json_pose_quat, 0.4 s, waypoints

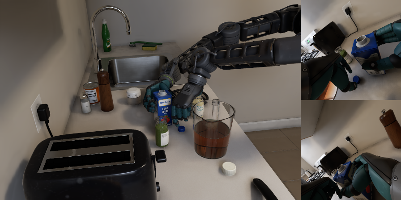R 734 120 83, -15 95 -28, 99 17 2, 60, tips 19 6 124, 22 81 126, 3 81 126, -12 80 123. L 672 180 41, 0 -1 -100, -76 -65 1, 19, tips 15 -23 125, 16 -71 125, 7 -45 63, -11 -43 57. Camera 841 946 525, -7 -89 -45, -99 10 -5
{"right": {"position": [0.734, 0.120, 0.083], "rotation": [0.452, -0.513, -0.616, -0.393], "gripper": 0.060, "thumb": [0.019, 0.006, 0.124], "index": [0.022, 0.081, 0.126], "middle": [0.003, 0.081, 0.126], "ring": [-0.012, 0.080, 0.123]}, "left": {"position": [0.672, 0.180, 0.041], "rotation": [0.004, 0.909, -0.417, 0.000], "gripper": 0.019, "thumb": [0.015, -0.023, 0.125], "index": [0.016, -0.071, 0.125], "middle": [0.007, -0.045, 0.063], "ring": [-0.011, -0.043, 0.057]}}

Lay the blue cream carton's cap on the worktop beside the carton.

{"right": {"position": [0.744, 0.056, 0.116], "rotation": [0.451, -0.513, -0.616, -0.392], "gripper": 0.086, "thumb": [0.015, -0.003, 0.124], "index": [0.021, 0.097, 0.126], "middle": [0.004, 0.097, 0.126], "ring": [-0.012, 0.098, 0.122]}, "left": {"position": [0.672, 0.181, 0.144], "rotation": [0.005, 0.909, -0.417, -0.001], "gripper": 0.027, "thumb": [0.016, -0.018, 0.125], "index": [0.015, -0.075, 0.125], "middle": [0.006, -0.043, 0.073], "ring": [-0.010, -0.041, 0.065]}}
